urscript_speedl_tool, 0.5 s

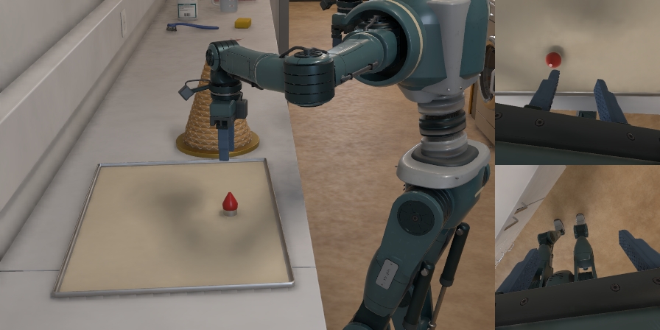R 266 468 1969, 0 100 0, 57 0 82, 110. L -53 557 1490, 0 100 0, 16 0 99, 50. Base. Camera 689, -1 37 93, 100 1 0

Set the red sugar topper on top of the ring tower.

speedl(in_tool([0.000, 0.000, 0.000, 0.00, 0.00, 0.00]), a=5) # right
rq_move(0) # right
speedl(in_tool([-0.025, -0.087, 0.109, 0.00, 0.00, 0.02]), a=5) # left
rq_move(139) # left
set_base([0.000, 0.000, 0.000])
